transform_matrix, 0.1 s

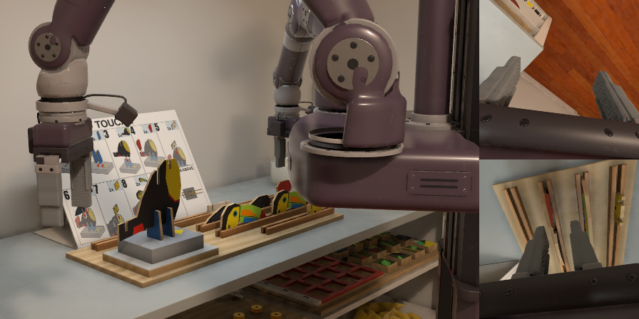R 215 -700 915, 0 0 -100, -82 57 0, 30. L 451 174 1018, 0 0 -100, 0 100 0, 94. Base. Camera 73 1065 1267, 15 -97 -19, -99 -15 0
right matrix: -0.572 -0.820 0.001 0.215 -0.820 0.572 -0.002 -0.700 0.001 -0.002 -1.000 0.915; gripper: 0.030
left matrix: -1.000 0.000 -0.001 0.451 0.000 1.000 0.003 0.174 0.001 0.003 -1.000 1.018; gripper: 0.094
base: 0.000 0.000 0.000

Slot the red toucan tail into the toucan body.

right matrix: -0.572 -0.820 0.001 0.222 -0.820 0.572 -0.002 -0.716 0.001 -0.002 -1.000 0.887
left matrix: -1.000 0.000 -0.001 0.452 0.000 1.000 0.002 0.174 0.001 0.002 -1.000 1.017
